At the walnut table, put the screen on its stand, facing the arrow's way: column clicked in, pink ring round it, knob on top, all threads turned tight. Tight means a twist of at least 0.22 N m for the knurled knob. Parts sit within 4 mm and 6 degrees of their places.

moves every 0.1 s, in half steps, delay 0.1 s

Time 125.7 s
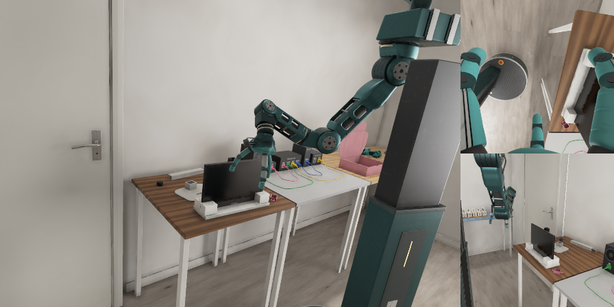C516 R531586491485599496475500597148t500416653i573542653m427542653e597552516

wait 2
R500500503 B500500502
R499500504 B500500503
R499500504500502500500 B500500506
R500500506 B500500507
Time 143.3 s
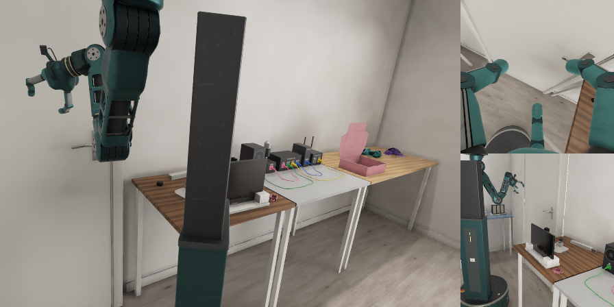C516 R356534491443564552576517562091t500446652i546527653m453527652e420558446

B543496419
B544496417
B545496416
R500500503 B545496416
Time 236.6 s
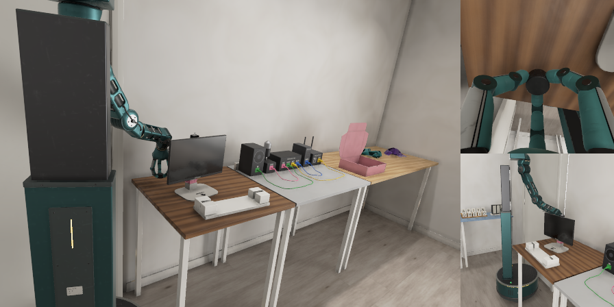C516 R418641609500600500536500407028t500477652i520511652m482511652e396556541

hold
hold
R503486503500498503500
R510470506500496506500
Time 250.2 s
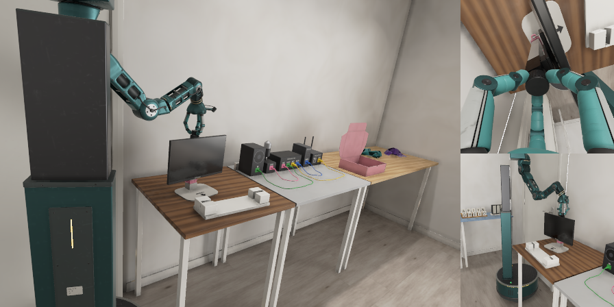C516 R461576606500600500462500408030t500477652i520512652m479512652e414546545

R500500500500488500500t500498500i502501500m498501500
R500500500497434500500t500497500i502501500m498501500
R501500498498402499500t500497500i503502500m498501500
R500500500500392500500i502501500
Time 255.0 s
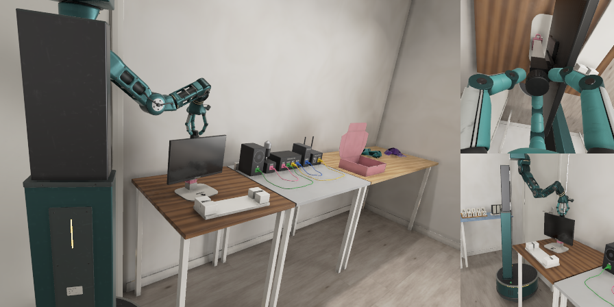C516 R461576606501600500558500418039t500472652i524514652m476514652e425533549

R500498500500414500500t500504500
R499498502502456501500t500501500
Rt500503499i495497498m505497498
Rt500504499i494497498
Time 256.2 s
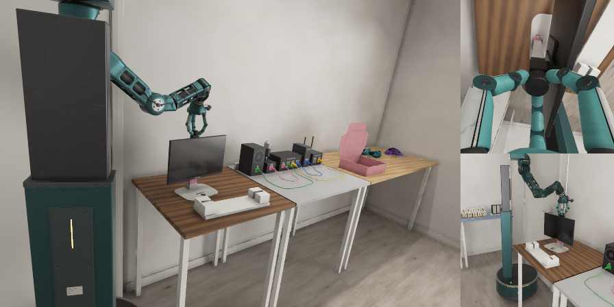C516 R462576606500600500519500402028t500478652i520511652m480511652e419542545

R498498499500610500500t500499500i500500501m501500500
R498498499501586498500i501501500m499500500
R500498500501542498500t500498500i502501500m499501500
R500500500500486500500t500498500m498501500
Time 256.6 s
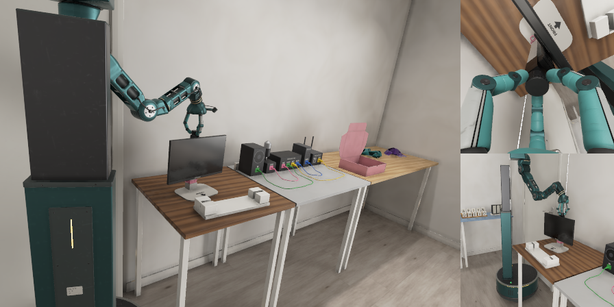C516 R462576606500600501453501412031t500476652i521512652m479512652e413546545

R499502502497434500500t500497500i502501500
R500502500498402499500t500498500
R500500500500392500500i502501500m499501500
R500498500502390501500t500499500m498501500
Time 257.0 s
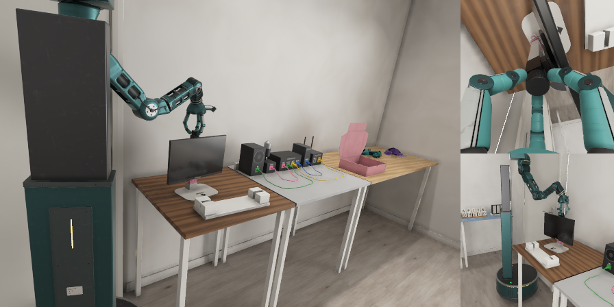C516 R461576606501600500501500400036t500474652i523513652m478513652e419542545

R500498500500390500500
R500500500500392500500t500503500i496498500m503498500
R500500500500392500500
R500500500500416500500
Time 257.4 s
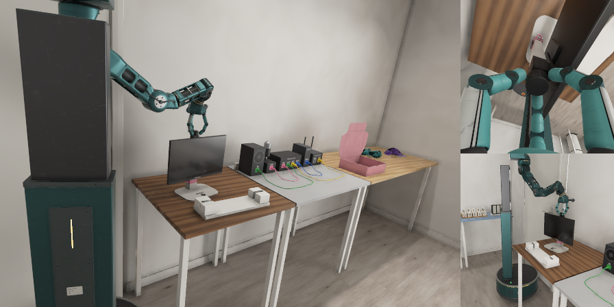C516 R461576606501600500573500431035t500475652i522513652m478513652e427530551

R499498502500458500500i499500500m501500500
R499500502500512500500t500502499i496498498m503498498
R500500500500566500500t500503499i494497498m505497498
R500500500500598500500t500502499i496498498m504498498
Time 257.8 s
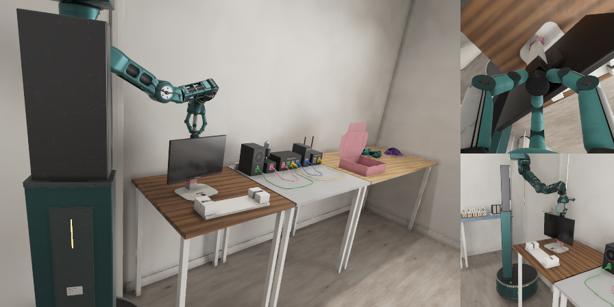C516 R462576606501600500583499444030t500477652i520511652m480512652e427530551

R498500499502608501500t500503499i496498498m505497498
R499500502502610501500t500504499i495497498
R499498502500610500500i494497498m507496498
R499498502500610500500t500502499i497498499m503498499
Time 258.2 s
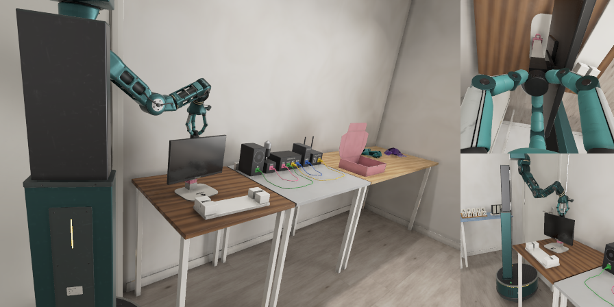C516 R462576606500600500519500402029t500477652i519511651m480512652e419542545

R500500500500608500500t500499500i501500500m500500499
R499500502501584498500m499501500
R499498502501542498500t500498500i502501500m499501500
R500500500500488500500t500498500i502501500m499501500
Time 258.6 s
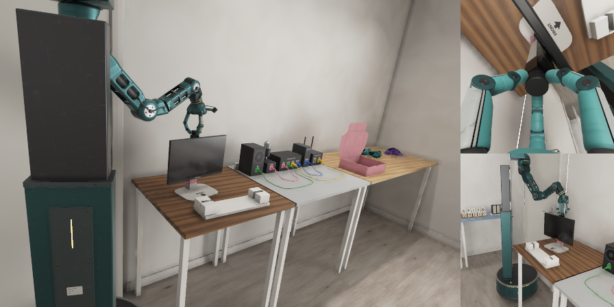C516 R461576606500600501454501411031t500476652i520512652m478512652e413546545

R500502500497434500500
R501500498498402499500
R500500500500392500500
R500500500502390501500i501501500
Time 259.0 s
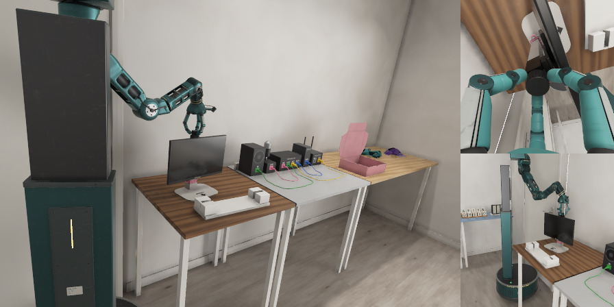C516 R462576606501600500501500400035t500474652i522513652m478513652e419542545

R500500500500390500500t500499500i502501500m499501500
R500498500500390500500t500503501i497498501m503498501
R500498500500392500500
R500498500502416501500t500504500i496498500
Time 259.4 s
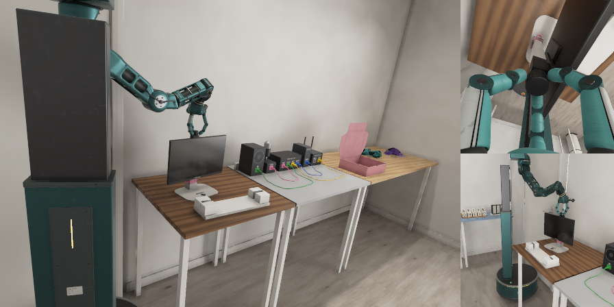C516 R461576606501600500573500432033t500475652i522513653m478513652e427529551

R499500502500458500500t500502499i498499499m502499499
R500500500500514500500t500504498i494496497m506496497
R500500500500566500500t500504498i493496496m508496496
R500500500500598500500
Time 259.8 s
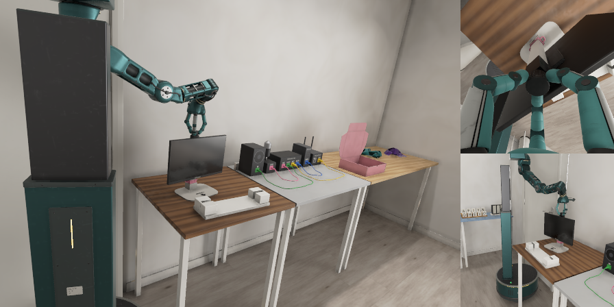C516 R461576606500600500583500444029t500477652i520511652m480512652e427530551

R500500500500608500500t500505498i493496497m508496497
R500500500500610500500t500506498i492496497m508495497
R500498500500610500500t500507498i491495497m509495496
R500498500501610498500t500503499i496498498m505497498
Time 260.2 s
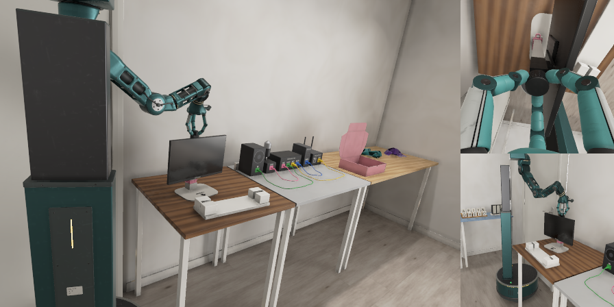C516 R461576606500600500518500402028t500478652i519511652m480511652e419542545

R500500500501608498500t500499500i500500499m500500499
R500500500500584500500i501501500m499501500
R500498500500542500500t500498500i501501500m499501500
R500500500500488500500t500498500i502501500m498501500
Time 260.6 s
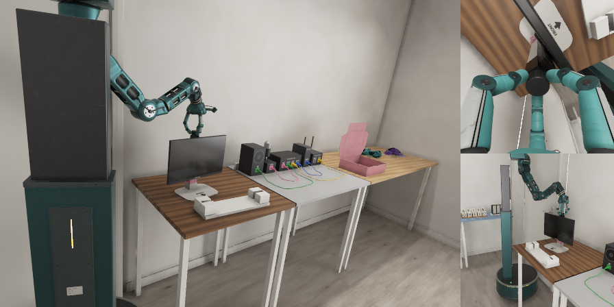C516 R461576606500600500453500412031t500476652i521512652m479512652e413546546

R500502500500434500500t500497500i502501500m498501500
R501500498500402500500t500498500m498501500
R500500497500390500500i502501500m498501500
R500498500500390500500t500499500
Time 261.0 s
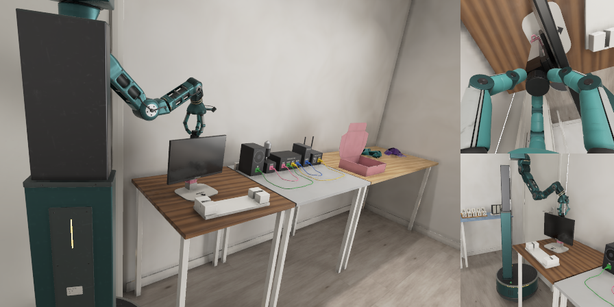C516 R462576606500600500501500400036t500473652i522513652m477513652e419542545

R499500502500390500500
R499500502500392500500t500504500i496498500m504498500
R500500500500392500500i496498500
R500498500502416501500t500504500
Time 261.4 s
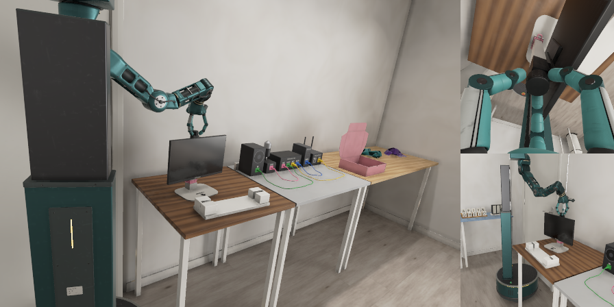C516 R461576606501600500573499431034t500475652i522513652m478513652e427530551

R500498500502458501500t500501500
R500500500500512500500t500503499i495497498m505497498
R500500500498566499500t500505498i494496497m507496497
R500500500500600500500
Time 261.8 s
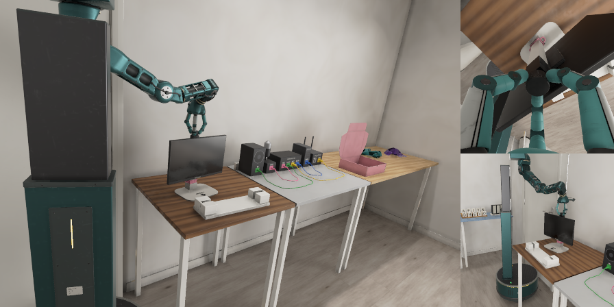C516 R461576606500600500583500444029t500477652i520511652m480512652e427530551

R500500500500608500500t500506498i493496498m507496497
R500500500500608500500t500507498i492496497m508495497
R500498500500610500500t500508497i491495496m509494496
R498500499503610500500t500504499i496498498m505497498
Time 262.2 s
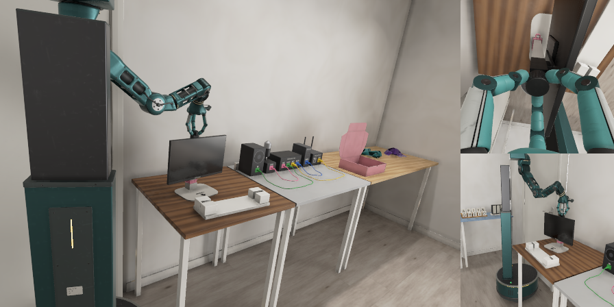C516 R462576606500600499519499402028t500477652i519511652m480511652e419542546

R500500497503610500500t500499500i501500500m500500499
R500498500500584500500m499501500
R500500500500542500500t500498500i502501500m498501500
Rt500498500i502501500m498501500
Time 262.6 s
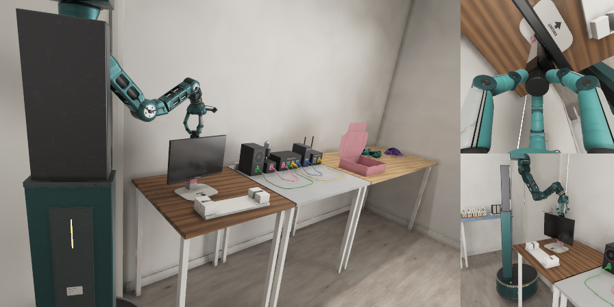C516 R462576606500600501454500411031t500476652i520512652m479512652e413546545

Rt500497500i502501500m498501500
Ri502501500m498501500
R497500500498476499500t500498500i502501500
R497500500498434499500i502501500m499501500
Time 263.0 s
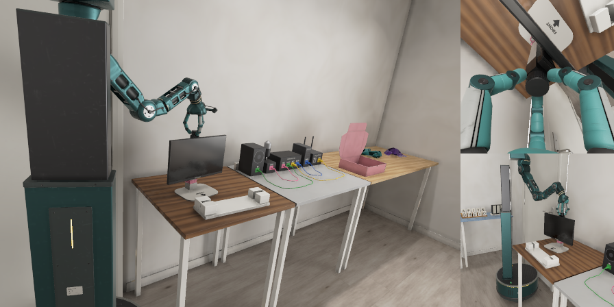C516 R462576606500600501454501411036t500473652i523513652m477513652e413546545

R500498500500402500500t500499500
R501500498499392502500
R503500500500392500500
R502500501500390500500
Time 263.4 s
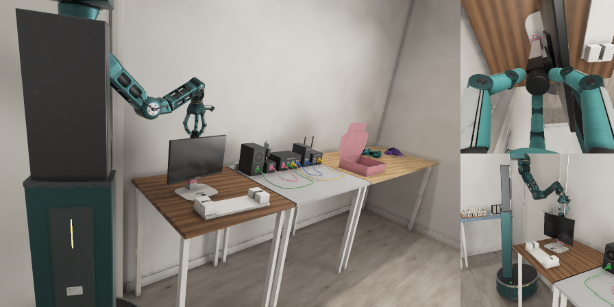C516 R461576606501600499521499402039t500472652i524514652m476514652e421540546

R500498500500390500500t500505500i496498500m504498500
R500498500500390500500
R500498500502416501500t500505500m504498500
R499500502502458501500t500501500i499500500m501499500
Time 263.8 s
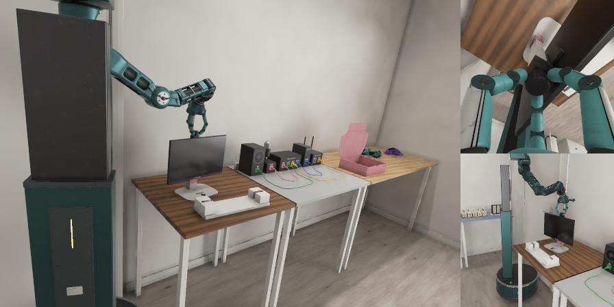C516 R461576606501600500584499446032t500476653i521512652m479512652e428526552

R500502500500514500500t500504498i495497498m504497498
R500500500498566499500t500504498i494497498m505497498
R500500500500598500500i496498498m504498498
R498500499502608501500i496498498m505497498
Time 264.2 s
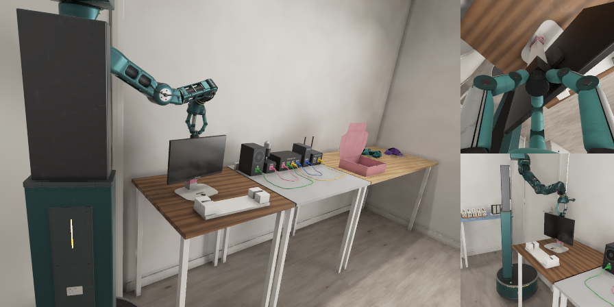C516 R462576606501600500571499430029t500478652i520512652m480512652e425533549

R498500499502610501500t500504499i495497498m506496498
R498498499500610500500t500505498i493496497m507496497
R500498500500610500500t500503499i497498499m503498499
R500500500500610500500t500500499i501500500m499500500
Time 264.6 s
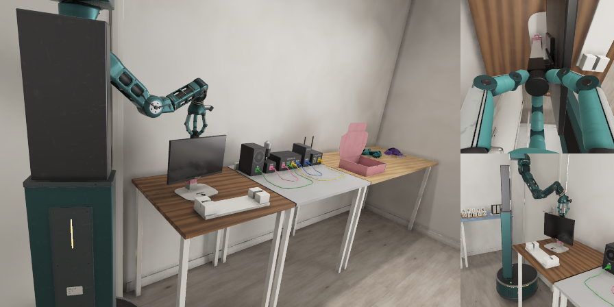C516 R462576606500600500499500400028t500478652i520511652m480511652e417544545

R498498499501584498500t500499500
R500498500501542498500t500498500i502501500m499501500
R500500500500488500500t500497500i502501500m498501500
R500502500499434502500i502501500m498501500
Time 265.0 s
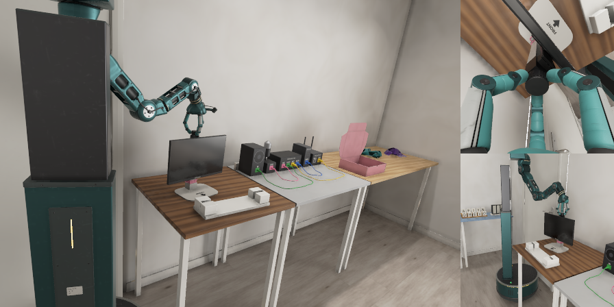C516 R462576606500600501453501412032t500476652i521512652m479512652e413546545

R500502500498402499500
R500500500500392500500t500498500i501501500m498501500
R500498500500390500500i501501500
R500498500500390500500
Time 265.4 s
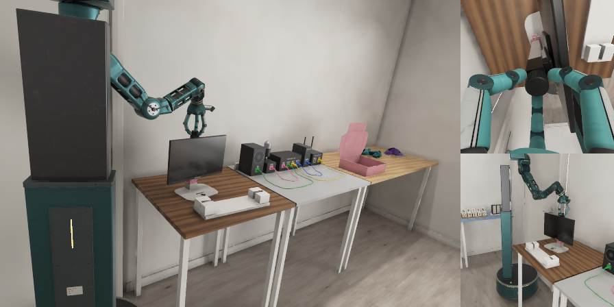C516 R461576606500600500521500402037t500473652i523513652m477513652e421540546

R499500502500390500500t500503500i497498500m504498500
R500500500500390500500
R500498500502416501500t500503500
R499498502502458501500t500503500i497498500m503498500
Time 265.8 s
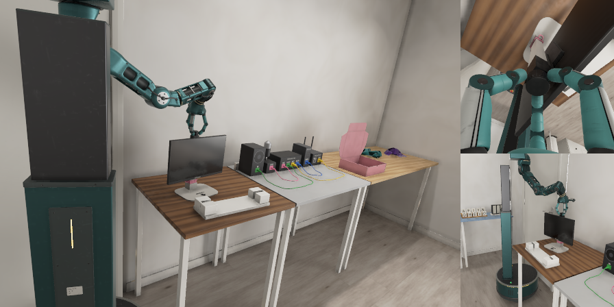C516 R461576606501600500584499446032t500475652i521512652m479512652e428527552

R499500502500514500500t500501500i498499499m502499499
R500500500500566500500t500503499i494497498m506496497
R500500500500598500500t500504498i493496497m508495496
R498500499500608500500i495497498m507496497
